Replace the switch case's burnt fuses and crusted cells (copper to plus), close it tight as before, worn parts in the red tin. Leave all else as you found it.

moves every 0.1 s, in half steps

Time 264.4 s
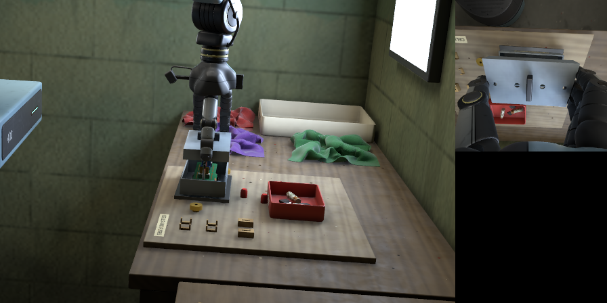C515 R494609650500600498504502600152t500405675i530586678m500586678r470586678e450448594

R500500500
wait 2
R498502499
R496506499498502499500
R496516499
R498522499
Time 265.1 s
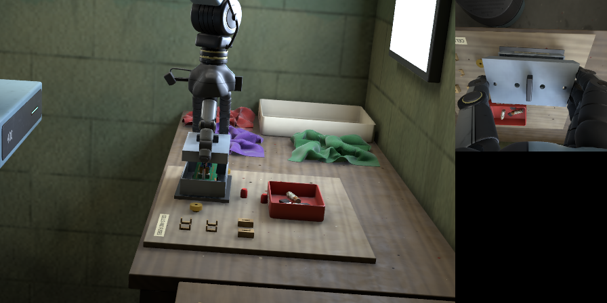C515 R494611650500600497505503600152t500405675i530586678m500586678r470586678e451449595

R501526498
R501522498
R500520500
R500516500
R500512500
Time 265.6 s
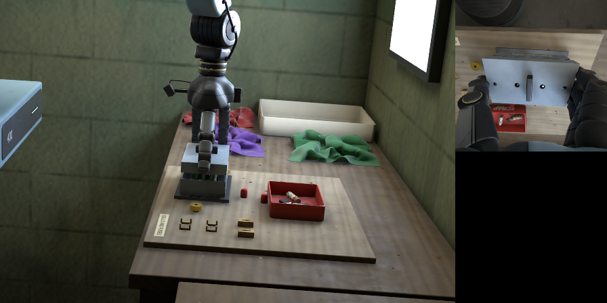C515 R494617649500600497505503600152t500405675i530586678m500586678r470586678e454452598

R500508500
R500504500
hold
hold
R500502500
R500506500
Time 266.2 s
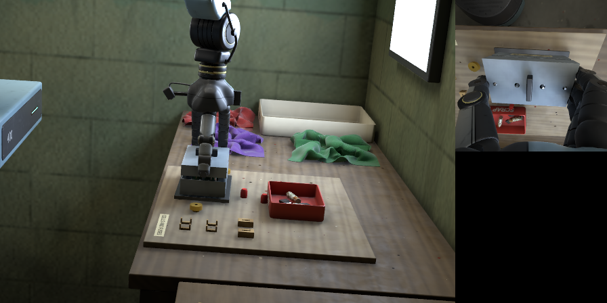C515 R494618649500600497505503600152t500405675i530586678m500586678r470586678e454453599

R500508500
R500508500
R500508500
R500506500
R500504500
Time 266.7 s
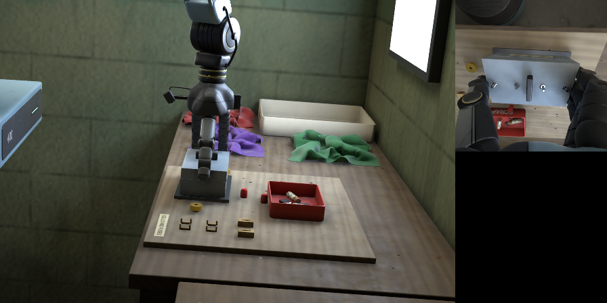C515 R494620649500600497505503600152t500405675i530586678m500586678r470586678e455454600

R498506499
R499506497503500499500
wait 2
R500504500
Rt500520507i500490502m500491502r500491502
Rt500507503i500497501m500497501r500497501
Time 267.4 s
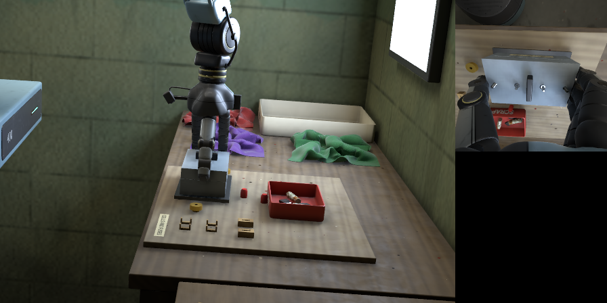C515 R494620649500600497505503600152t500405674i530586677m500587677r470587678e455454600

Rt500499500i500501500m500501500r500501500
hold
hold
Rt500501501i500501501m500500501r500500501
R500502500t500499499i500503501m500503501r500503501
